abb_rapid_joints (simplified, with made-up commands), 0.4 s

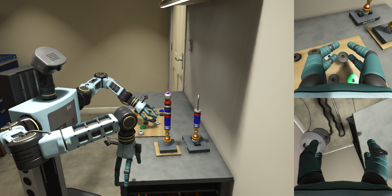R joints 108 35 -95 81 -77 97 136, 529 -173 108, 0 0 -100, 0 100 0, 112, tips 19 -66 131, 19 66 131, -19 66 131, -19 -66 131. L joints 72 103 -77 141 -138 46 -29, 478 351 77, 83 2 -56, 2 -100 -1, 18, tips 19 18 130, 19 -16 129, -19 -22 131, -19 22 131. Torso joints 489. Base. Camera 810 -774 658, -30 88 -36, 95 31 -2
T_ROB_R: MoveAbsJ [107.5,35.3,-95.4,81.4,-76.6,96.9,136.2], v10, fine, tool0;
T_ROB_R: g_MoveTo 111.7;
T_ROB_R: Set_thumb [18.6,-65.8,131.2];
T_ROB_R: Set_index [18.6,65.7,131.2];
T_ROB_R: Set_middle [-18.6,65.7,131.2];
T_ROB_R: Set_ring [-18.6,-65.7,131.2];
T_ROB_L: MoveAbsJ [71.9,103.2,-77.1,140.7,-138.4,46.0,-28.8], v10, fine, tool0;
T_ROB_L: g_MoveTo 17.8;
T_ROB_L: Set_thumb [18.6,18.1,130.2];
T_ROB_L: Set_index [18.6,-15.9,129.4];
T_ROB_L: Set_middle [-18.6,-22.1,130.9];
T_ROB_L: Set_ring [-18.6,22.1,131.0];
Set_torso [488.6];
Set_base [0.0,0.0,0.0];

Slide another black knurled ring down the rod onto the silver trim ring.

T_ROB_R: MoveAbsJ [107.5,35.4,-95.4,81.4,-76.6,96.9,136.2], v10, fine, tool0;
T_ROB_L: MoveAbsJ [78.8,85.7,-63.7,127.5,-120.2,60.6,-43.2], v300, fine, tool0;
T_ROB_L: g_MoveTo 18.3;
T_ROB_L: Set_thumb [18.6,17.4,130.7];
T_ROB_L: Set_index [18.6,-16.0,129.4];
T_ROB_L: Set_middle [-18.6,-17.2,129.8];
T_ROB_L: Set_ring [-18.6,17.0,129.8];
Set_base [-0.1,0.1,0.0];
